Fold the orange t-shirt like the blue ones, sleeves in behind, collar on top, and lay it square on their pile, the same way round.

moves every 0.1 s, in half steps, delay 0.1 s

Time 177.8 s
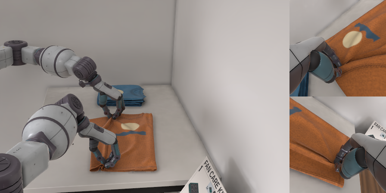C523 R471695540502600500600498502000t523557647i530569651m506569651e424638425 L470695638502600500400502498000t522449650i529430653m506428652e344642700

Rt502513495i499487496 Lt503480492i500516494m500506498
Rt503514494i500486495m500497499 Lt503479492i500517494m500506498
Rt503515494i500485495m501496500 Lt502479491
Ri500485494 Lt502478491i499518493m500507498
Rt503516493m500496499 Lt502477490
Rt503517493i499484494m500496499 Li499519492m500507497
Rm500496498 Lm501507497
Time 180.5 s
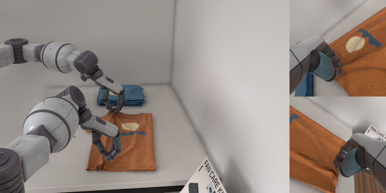C523 R474687540502600500600498502000t521558649i529568654m507562651e424635425 L472687638502600500400502498000t522449651i530430654m506432653e346639700

R518472500t500493504i501498500m499502503 L520470501501500498500i499520492
R522470500499500497500t500495504i500496501 L522470500
R526468502500500496500t501501500i500496499 L525470499501500498500
R529466501t502516494i499488495m500494498 L529468501500500496500t502474489i498520491m500507497
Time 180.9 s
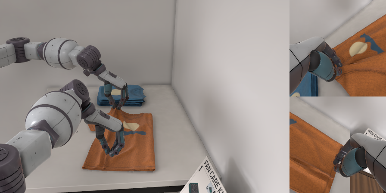C523 R478681540502600500600498502000t521551653i530568655m506565654e424632426 L476681638503600500400503498000t523449651i531431655m506432653e349637698

R529468501500500496500t503522491i499484493m501492497 L529468501
R518480500t502516494i499488496m501495498 L518478500m500507497
Rt501507498i500494498m500499500 L507492499501500498500i496520491m501508496
Rt501500500i501499500m500502501
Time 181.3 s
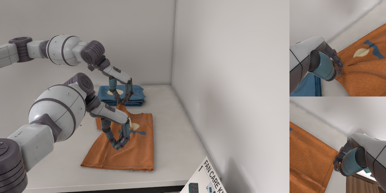C523 R483675541505600500600495502000t521554652i530566654m506562653e425630427 L481675638505600500400505498000t522448652i533432654m506433653e353636697

Rt500500499
R500500500t500500499m500501500
L500500500i499521491
hold
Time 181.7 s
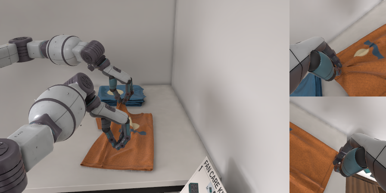C523 R483675540505600500600495502000t521551652i531566655m506563654e425630427 L481675638505600500400505498000t520448651i530431654m506432653e353636697

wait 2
Rt500502500
hold
Rt500494501i500506500m500508501
R497502501t500477502i500521502m500521502 L497504501
R496504503t500465501i500531501m500533501 L494506499
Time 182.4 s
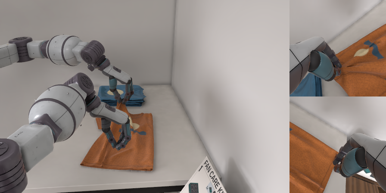C523 R483675540505600500600495502000t521548653i531569655m506567654e425630427 L481675638505600500400505498000t519448651i528431654m506432653e353636697

R495506502t501470500i499522499m500525499 L494508499
R495506502t501483499i499517498m500516499 L493508501499500502500
R495508502i499508499m500508499 L491510500
R494510504499500502500m500505500 L489512499
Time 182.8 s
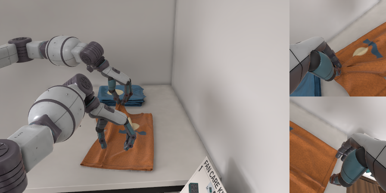C523 R482676541505600500600495502062t521515653i530598655m506597654e425630427 L479677638505600500400505498000t519448651i528431654m506432653e352637697

R491512504 L487516498
R488514505 L485518499
R487514504502500501500 L485520499
R487516504 L484520501501500503500
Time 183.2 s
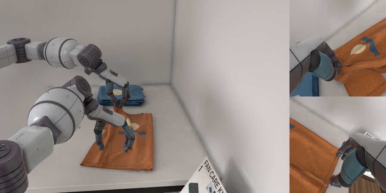C523 R480679542505600500600495502066t522514653i530601655m506601654e425631428 L477680638505600500400505498000t519448651i528431654m506432653e350638698

R487516504499500502500 L485522499
R486518506499500502500 L485524499
R486518506 L485524499
R487518504501500503500 L487524500499500502500
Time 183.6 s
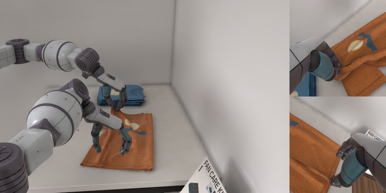C523 R477682543504600500600496502066t522514653i530601655m506601654e426633428 L473685638503600500400503498000t519448651i528431654m506432653e348639699

R487516504 L487520498
R488516505 L489520499
R488516505 L491518500
R488514505 L493518501499500502500
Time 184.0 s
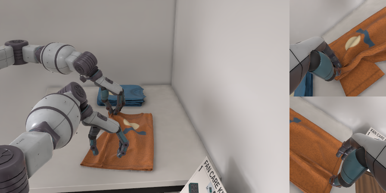C523 R474686544502600500600498502066t522514653i530601655m506601654e426635428 L471689637503600500400503498000t519448651i528431654m506432653e346641700

R489512504499500502500 L495516502e497496501
R491510504 L496512500
R494508504 L496510500
R494508504 L496510498
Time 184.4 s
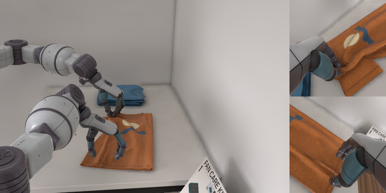C523 R472688545502600500600498502066t522514653i530601655m506601654e426636429 L470692637502600500400502498000t519448651i528431654m506432653e345641700

R495506502 L498508499
R496506503 L500506500
R497504501 L499506502
hold
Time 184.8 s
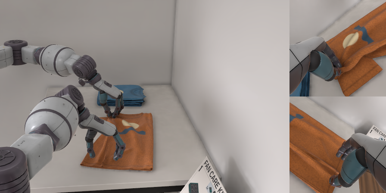C523 R471689545502600500600498502066t522514653i530601655m506601654e426636429 L469693637502600500400502498000t519448651i528431654m506432653e344641700

hold
L500504500502500501500
hold
hold
hold
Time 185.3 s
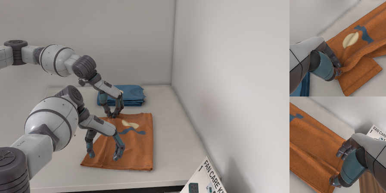C523 R471689545502600500600498502066t522514653i530601655m506601654e426637429 L469693637502600500400502498000t519448651i528431654m506432653e344641700

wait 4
R500504500
R501506503500502500500
R501510503500504500500
R501514503500506500500
R500518504500506500500
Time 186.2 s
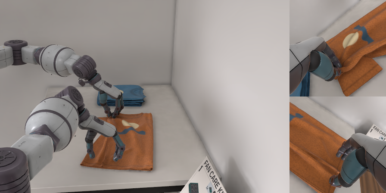C523 R471690545502600500600498500066t522514653i530601655m506601654e427637430 L469693637502600500400502498000t519448651i528431654m506432653e344641700

R500518504500508500500
R500516504500508500500
R501514503500506500500
R501512503500504500500
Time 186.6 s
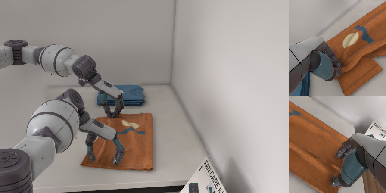C523 R471694546502600500600498495066t522514653i530601655m506601654e427639432 L469693638502600500400502498000t519448651i528431654m506432653e344641700

hold
Rt500501500 L500506500
R500506500
Rt501501500
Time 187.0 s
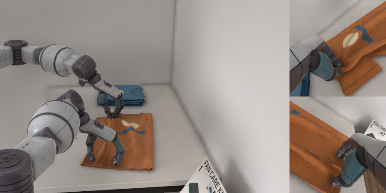C523 R471695546501600500600499493066t521514653i530601655m506601654e428640433 L469693637502600500400502498000t519448651i528431654m506432653e344641700

L500504500
hold
Rt501502500i500498500m500498500
Rt501504500m500499500
Rt501509500i500495500m500497500
R502506501t501514499i500492499m500496499
Rt501515499i500491499m500495499
Rt501514498i500491499m500494499
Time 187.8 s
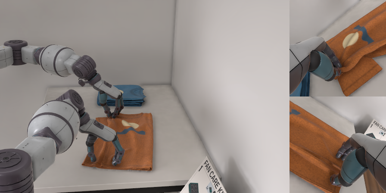C523 R471695546501600500600499493056t521521653i530596655m506598654e428640433 L469693637502600500400502498000t519448651i528431654m506432653e344641700

Rt501508499m500495500
Rt500503500m500496500
Rt500499501i500499500m500497501
Rt500497501i500501501m500499501
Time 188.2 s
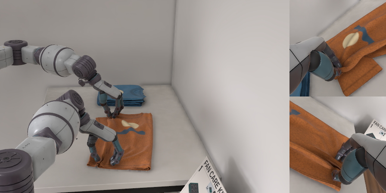C523 R471695546501600500600499493037t522532652i530587654m506592653e428640433 L469693637502600500400502498000t519448651i528431654m506432653e344641700

Rt500494501i500503501m500500501
Rt500493501m500499500
Rt500496501i500499500
Rt500499501i500499500
Rt500504500i500496499m500499500
Rt501509499i500493499m500497500
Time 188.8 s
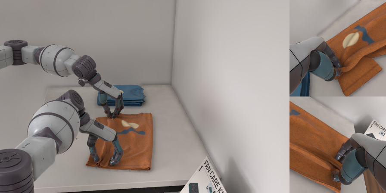C523 R471695546501600500600499493040t522529653i529588655m506590654e428640433 L469693637502600500400502498000t519448651i528431654m506432653e344641700

Rt501514497i500490498m500495499
Rt501517496i500489498m500493498
Rt501515496i500490498m500493498
hold
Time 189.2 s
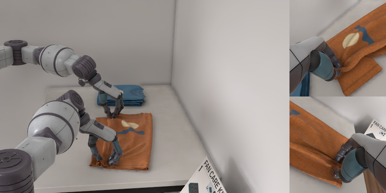C523 R471695546501600500600499493019t522542650i529579653m506585653e428640433 L469693637502600500400502498000t519448651i528431654m506432653e344641700

Rt500506499i500494499m500496500
Rm500497500
Rt500506499i500494499m500496500
Ri500494499m500496500
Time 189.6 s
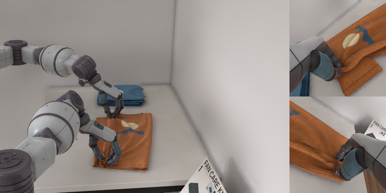C523 R471695546502600500600498493007t523549649i529573652m506580652e428640433 L469693637502600500400502498000t519448651i528431654m506432653e344641700

Rt500508498i500492498m500496500
Rm500496500
Rt501511496i500490497m500495499
R500502500t501512496i500489497m500495499
Rt501516494i500487495m500494498
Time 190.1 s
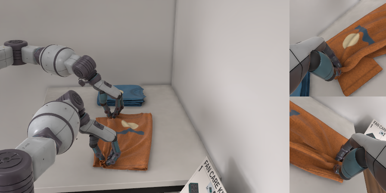C523 R471695546502600500600498493003t523550650i530573653m506575653e428640433 L469693637502600500400502498000t519448651i528431654m506432653e344641700

Rt501519492i499484494m500494498
Rt501520492i499483494m501493498
Rt501521492
Ri500482493
Rt502522491m500492497
Rt502522491i500481493
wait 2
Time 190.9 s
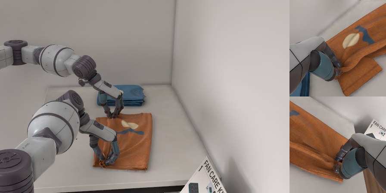C523 R471695546502600500600498493001t524551651i531572654m506573653e428640433 L469693637502600500400502498000t519448651i528431654m506432653e344641700

Rt501524490i498480492m500492497
hold
Ri499480492
Rm501491497
Ri500479492
Rm501491496
hold
